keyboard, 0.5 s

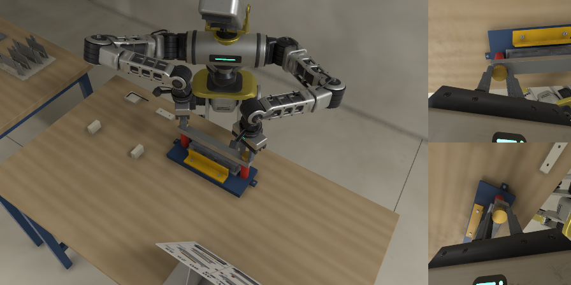R -95 977 903, 0 100 0, -5 0 100, 30. L 123 979 760, 0 100 0, -64 0 77, 30. Base. Camera 1119, 1 77 64, 100 -1 0

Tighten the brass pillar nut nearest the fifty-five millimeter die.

R> r1 q7 z15 L> q5 z11
